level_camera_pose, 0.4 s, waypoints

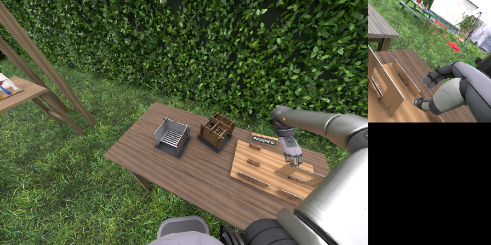R 458 500 234, 32 93 -16, -8 -14 -99, 28, tips 12 19 104, 20 60 105, 5 60 106, -8 34 55. Base. Camera 1496, 0 75 66, 100 0 0
R615625308532593484492486401028t500500500i500500500m500500500r500500500 B500500500

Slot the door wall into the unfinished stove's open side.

R641632299528593476457489410028t500501500r500500499
